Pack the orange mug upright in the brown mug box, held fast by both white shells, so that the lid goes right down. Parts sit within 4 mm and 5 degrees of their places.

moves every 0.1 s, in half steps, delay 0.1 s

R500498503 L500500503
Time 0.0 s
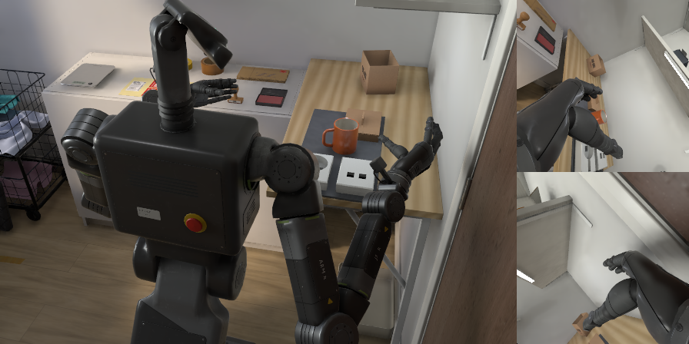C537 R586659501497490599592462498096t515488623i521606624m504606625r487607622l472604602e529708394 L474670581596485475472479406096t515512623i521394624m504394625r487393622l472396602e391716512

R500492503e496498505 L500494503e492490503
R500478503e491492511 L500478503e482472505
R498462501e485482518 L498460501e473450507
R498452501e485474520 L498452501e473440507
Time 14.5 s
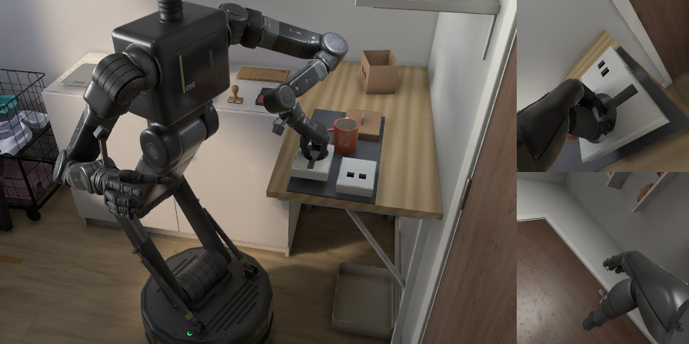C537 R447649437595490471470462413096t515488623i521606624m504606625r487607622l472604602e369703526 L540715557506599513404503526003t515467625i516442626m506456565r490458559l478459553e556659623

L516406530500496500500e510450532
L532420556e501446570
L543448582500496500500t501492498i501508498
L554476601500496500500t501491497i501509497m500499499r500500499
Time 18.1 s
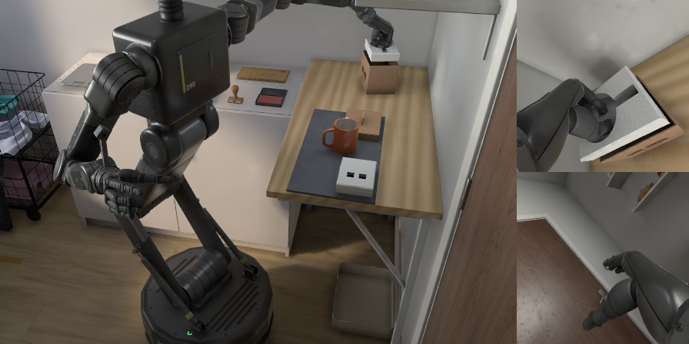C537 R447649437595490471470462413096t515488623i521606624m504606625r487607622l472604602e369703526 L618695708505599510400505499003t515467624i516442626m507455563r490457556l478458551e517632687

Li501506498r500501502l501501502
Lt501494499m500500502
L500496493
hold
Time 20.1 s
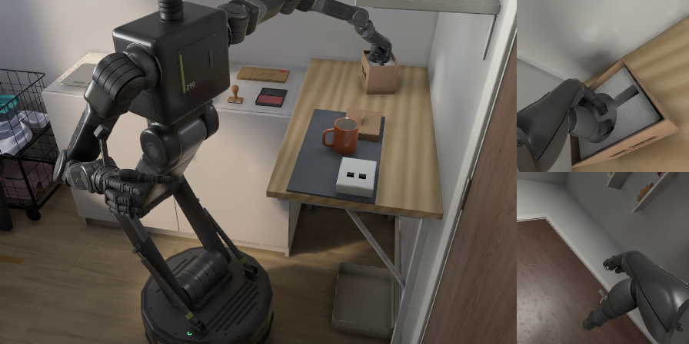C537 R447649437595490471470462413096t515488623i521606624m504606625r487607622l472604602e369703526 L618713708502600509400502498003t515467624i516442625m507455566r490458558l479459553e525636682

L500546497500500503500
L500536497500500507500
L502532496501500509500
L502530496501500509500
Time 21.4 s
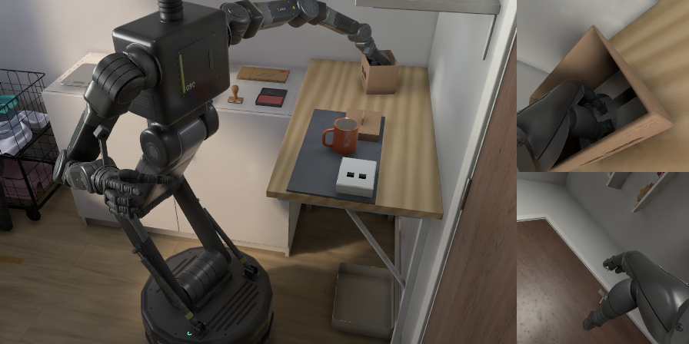C537 R447649437595490471470462413096t515488623i521606624m504606625r487607622l472604602e369703526 L618728708494599508400495498003t515467625i516442625m507455566r490458558l479459553e535644673

Lt501488496
Lt502487496i502511497m500500498l500500499
Lt501493498i501506498m500500499
Lt500501500i500500499m500500501r500500501l500500501
Li500499500l500500501
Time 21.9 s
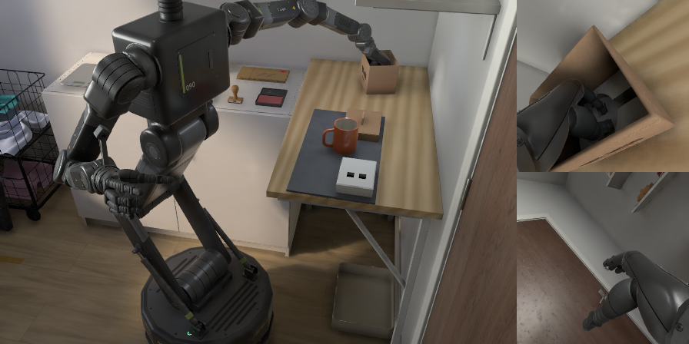C537 R447649437595490471470462413096t515488623i521606624m504606625r487607622l472604602e369703526 L618728708494599508400495498003t515467624i516443625m507455563r490457557l478459551e535644673

Lt500501500i500498500
Lt500501500i499497500
Lt500502500i499496500
hold
Li499496501
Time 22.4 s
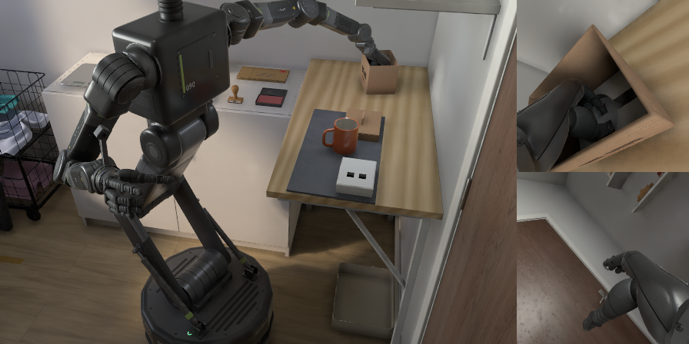C537 R447649437595490471470462413096t515488623i521606624m504606625r487607622l472604602e369703526 L618728708494599508400494498007t515471625i516442624m507455565r490457558l478459552e535644673

L499492498i499495501
L499480498t500499500
L500460497i499496501
L500442497i500499500m500502503r500500502l501502503
L499420496m500501504r500502506l500501503
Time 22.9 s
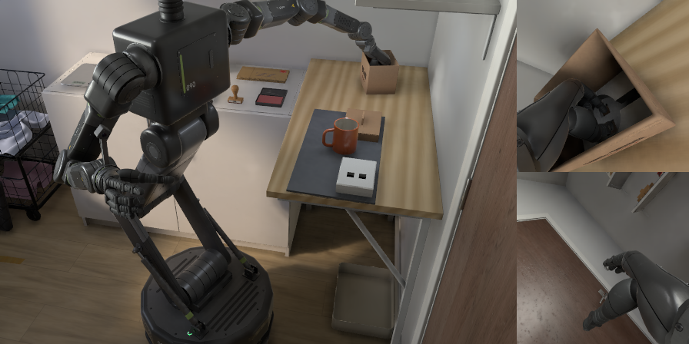C537 R447649437595490471470462413096t515488623i521606624m504606625r487607622l472604602e369703526 L618724708494599509400494498010t515471625i515437625m507455565r490457558l478459552e533640676

L499400496l501501505
L499388496m500500502r500500503l501501504
L499390498m499500502r500500502
L499406498r500500502l500500502
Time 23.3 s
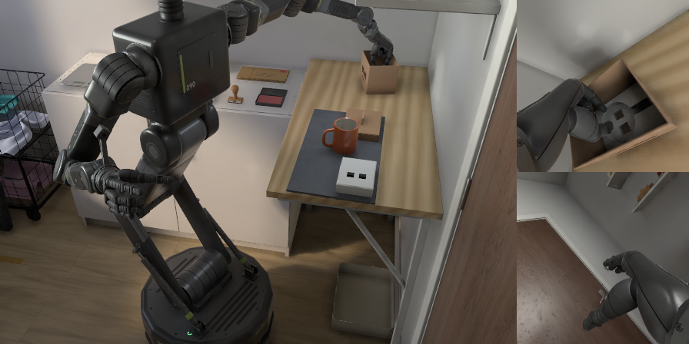C537 R447649437595490471470462413096t515488623i521606624m504606625r487607622l472604602e369703526 L618708707494599508400494498009t515470625i515436625m507456568r490459563l479460557e526636681

L500430497m500500502
L500456497500500500500m500500502r500501501l500500501
Lm500500502r500501501
Lm500500502
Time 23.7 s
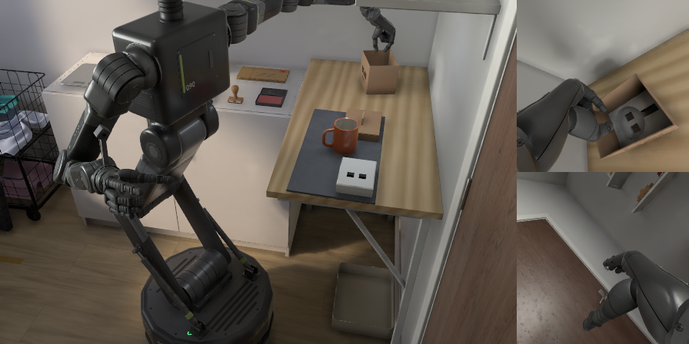C537 R447649437595490471470462413096t515488623i521606624m504606625r487607622l472604602e369703526 L618694708494599508400494497009t515470625i515436625m506457571r490459565l478461559e523634684

Lm500500502
Lm500500502
hold
Lt500504501i500494502m500500506
Lt500517502i501481503m499495523
Lt500531501i503469501m497472544
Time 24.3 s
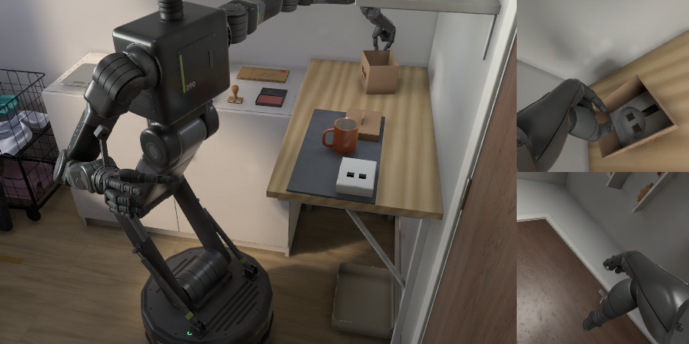C537 R447649437595490471470462413096t515488623i521606624m504606625r487607622l472604602e369703526 L618693708494599508400494497012t515473625i515433627m506457577r490460566l478461560e523634684

Lt500535498i506468498m498444544
Lt501526496i506477496m499449526
Li505488497m503464506
Lm503485500
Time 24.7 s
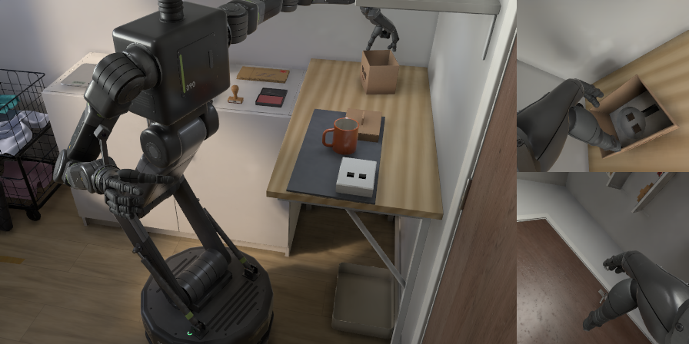C537 R447649437595490471470462413096t515488623i521606624m504606625r487607622l472604602e369703526 L618693708494599508400494497088t515507625i521399626m504409626r490460566l478461560e523634684

hold
L500496493t500498501i501504501m501502500
L492496474499502496500i500502501m500501500e475490513
L481496452500506490500t500492502i500503501m500504500r500500498l500500499e451484527
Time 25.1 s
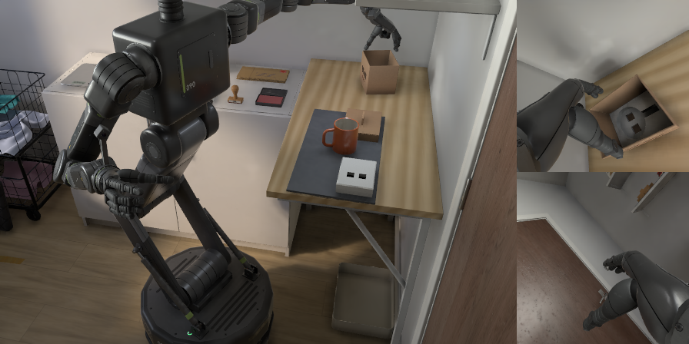C537 R447649437595490471470462413096t515488623i521606624m504606625r487607622l472604602e369703526 L618693707494600508400495497096t515511623i524396625m507396626r490460566l478461560e521634685

L465496427501510480500t500498501m499500500r500499500l501500500e424478541
L457494411499512474500t500495501i500505501m500502500e411476541
L454490407496514466500t500501500i500501500r500500501
L457490411496514463500
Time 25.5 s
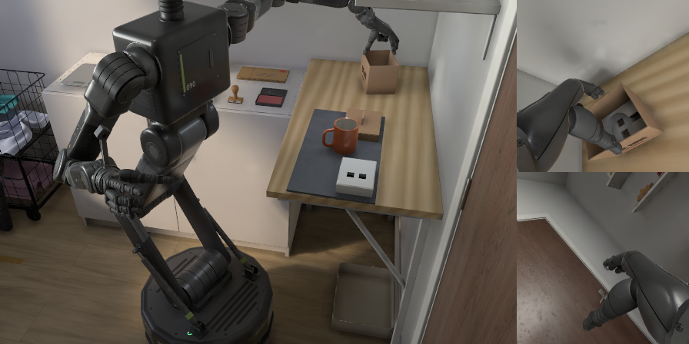C537 R447649437595490471470462413096t515488623i521606624m504606625r487607622l472604602e369703526 L612693694508599508400508504092t515506625i523400626m506398626r490459566l479461559e506629692

L460494416495516462500
L462494419493516463500
L463492423492516464500
L463492423492516464500
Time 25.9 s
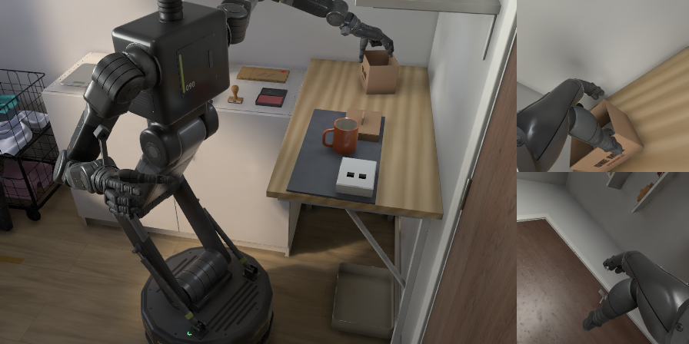C537 R447649437595490471470462413096t515488623i521606624m504606625r487607622l472604602e370703526 L606691681530595505405530512094t515508624i523399625m507399626r490460566l479461560e496628695

L462494422492518464500
L461496417490520465500
L460496408490520468500
L458498400490522473500
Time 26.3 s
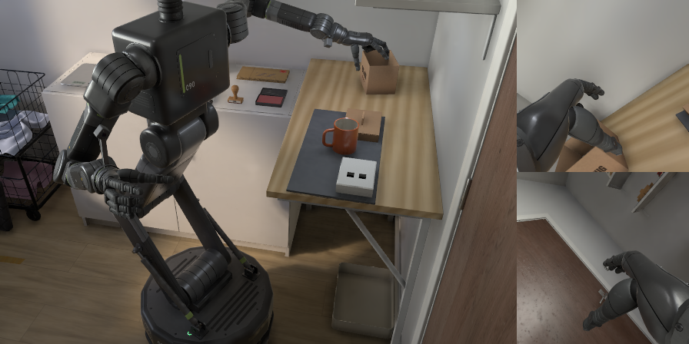C537 R447649437595490471470462413096t515488623i521606624m504606625r487607622l472604602e370703526 L599690664554584493419554520094t515508624i523399625m507399626r490460566l479461560e480651696

L456500392492522481500
L454502390495524493500
L456506392500522507500
L458508392505522521500e526474509
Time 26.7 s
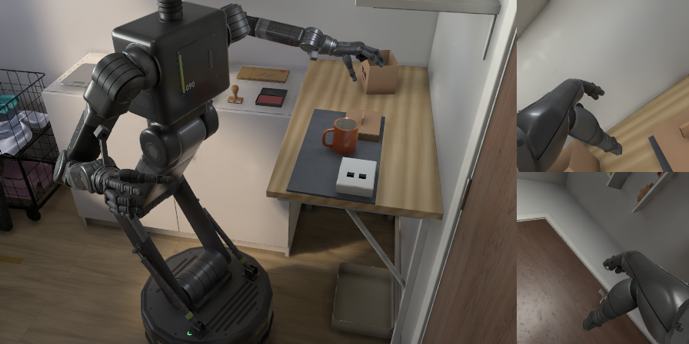C537 R447649437595490471470462413096t515488623i521606624m504606625r487607622l472604602e370703526 L591690643561577481428563529094t515508624i523399625m507399626r490460566l479461560e475660693

L465510398508520529500e550458511
L468512403513518532500
L470512409515516536500
L472512415517514535500
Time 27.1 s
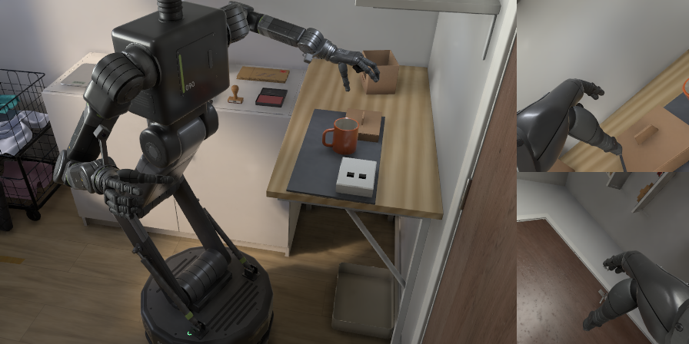C537 R447649437595490471470462413096t515488623i521606624m504606625r487607622l472604602e370703526 L583693624543588480423548542094t515508624i523399625m507399626r490460566l479461560e487652695

L473512416517514535500
L472512415519514533500
L470512409520514535500
L468512403521512534500
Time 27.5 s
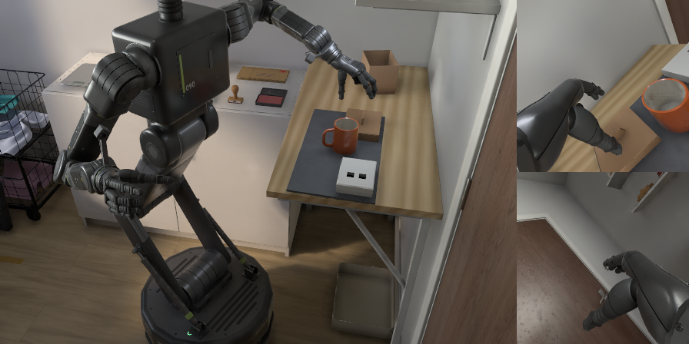C537 R447649437595490471470462413096t515488623i521606624m504606625r487607622l472604602e370703526 L577695611524596486419527552094t515508624i523399625m507399626r490460566l479461560e501645693

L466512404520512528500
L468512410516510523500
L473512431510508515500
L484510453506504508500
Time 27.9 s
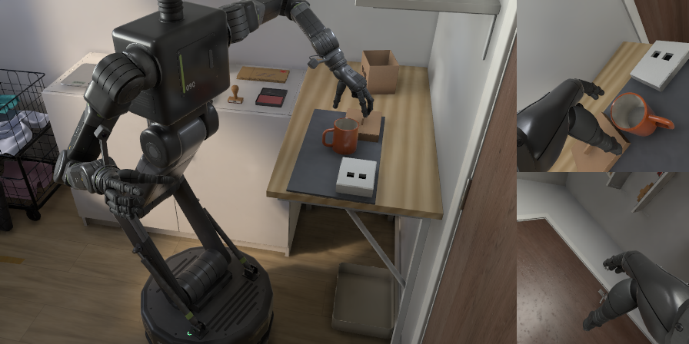C537 R447649437595490471470462413096t515488623i521606624m504606625r487607622l472604602e369703526 L570698592503600499420503561094t515508624i523399625m507399626r490460566l479461560e528636680

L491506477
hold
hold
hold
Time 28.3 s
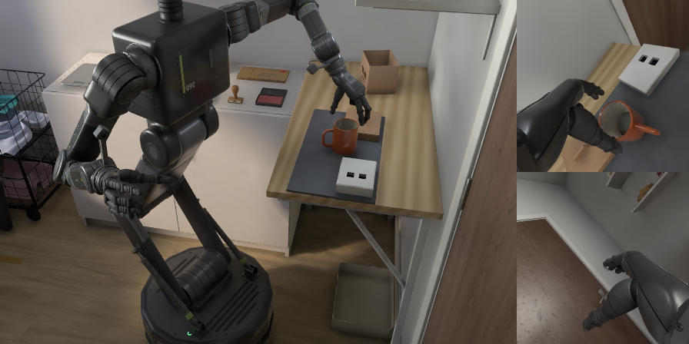C537 R446649437595490471470462413096t515488623i521606624m504606625r487607622l472604602e369703526 L568699588500600500421500561094t515508624i523399625m507399626r490460566l479461560e531635678

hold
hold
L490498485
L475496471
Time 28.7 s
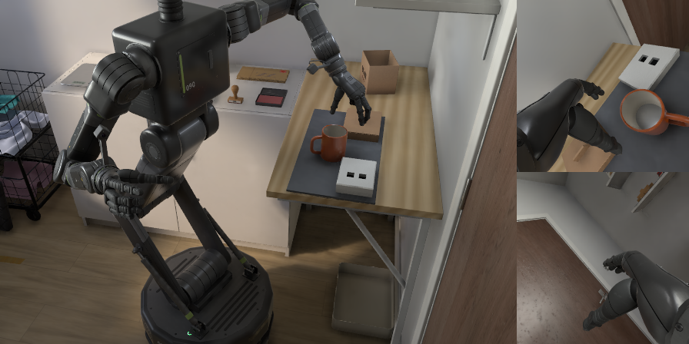C537 R447649437595490471470462413096t515488623i521606624m504606625r487607622l472604602e369703526 L568699588500600500421500561094t515508624i523399625m507399626r490460566l479461560e531635678

L462496460
L458496458500500503500
L466500465e528488473
Re498500501 L474502474e521488478
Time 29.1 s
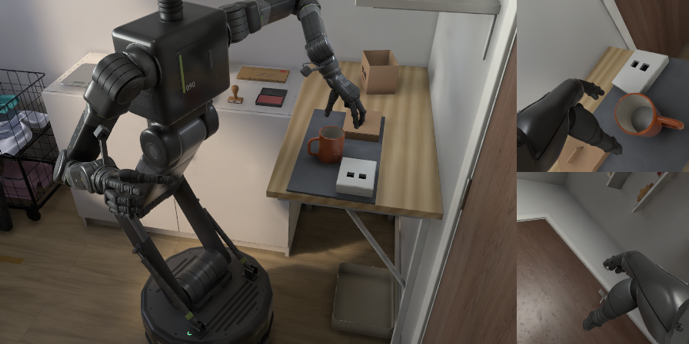C537 R447649437595490471470462413096t515488623i521606624m504606625r487607622l472604602e369703526 L562699582500600500421500561094t515508624i523399625m507399626r490460566l479461560e535634674

L488504486
hold
hold
hold
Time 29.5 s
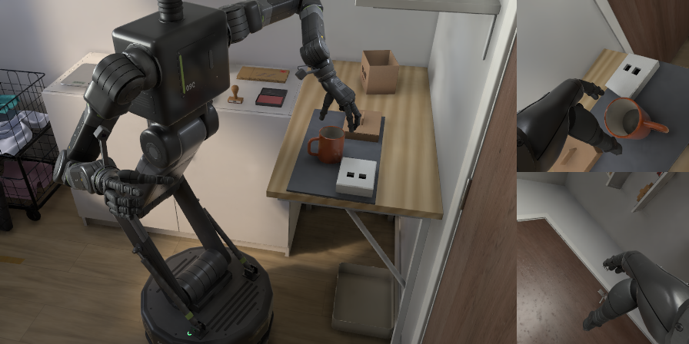C537 R447649437595490471470462413096t515488623i521606624m504606625r487607622l472604602e369703526 L558699579499600500421500561094t515508624i523399625m507399626r490460566l479461560e538632671

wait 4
L502500499
hold
hold
L494504492
L487510485
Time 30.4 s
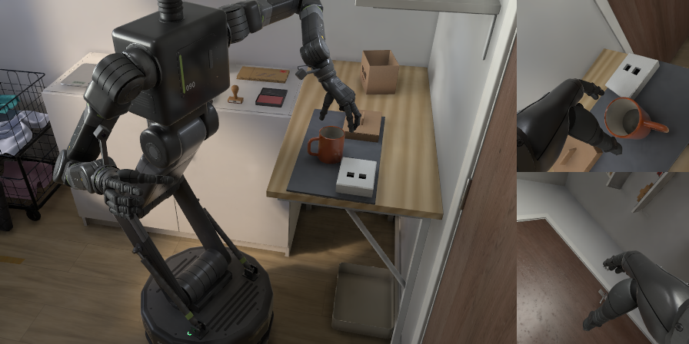C537 R447649437595490471470462413096t515488623i521606624m504606625r487607622l472604602e369703526 L559700579499600500421500561094t515508624i523399625m507399626r490460566l479461560e538632671

L481514479
L482518481500498500500
L488526486
L495534493
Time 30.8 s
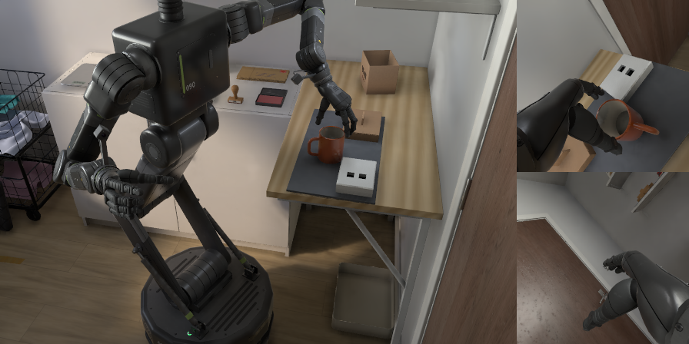C537 R447649437595490471470462413096t515488623i521606624m504606625r487607622l472604602e369703526 L555703576500600500421500561094t515508624i523399625m507399626r490460566l479461560e541632667

L500532497
L502526499
L502514499
hold
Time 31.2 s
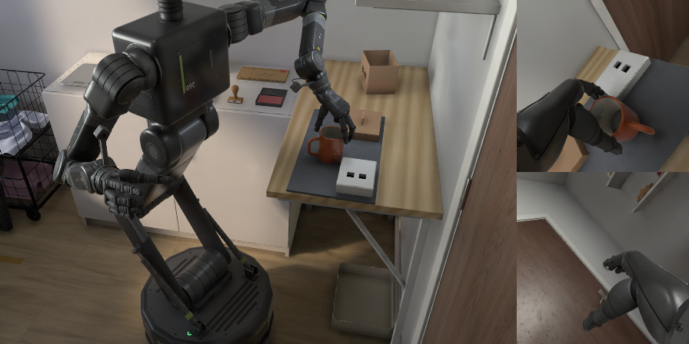C537 R447649437595490471470462413096t515488623i521606624m504606625r487607622l472604602e369703526 L555709575500600500421500561094t515508624i523399625m507399626r490460566l479461560e543633665

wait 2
Lt500496500i500505500m500504500
hold
Lt500496500i500504500m500504500
Lt500496500i500504500m500504500
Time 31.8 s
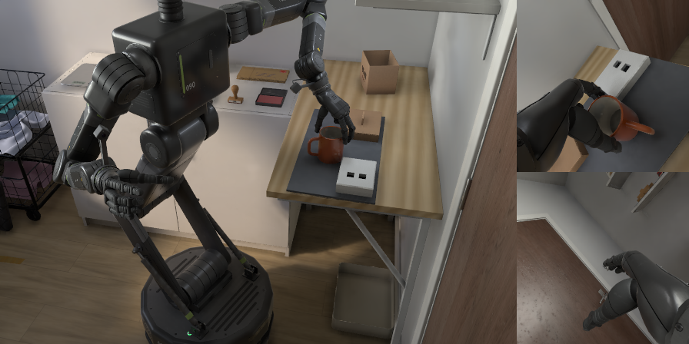C537 R447649437595490471470462413096t515488623i521606624m504606625r487607622l472604602e369703526 L555709575500600500421500561085t515503625i523404625m507402626r490460566l479461560e543634665

Lt500496500i500505500m500504500
Lt500496500m500504500
Lt499496500i500504500m500505500
Lt499501500i500505500m500505500
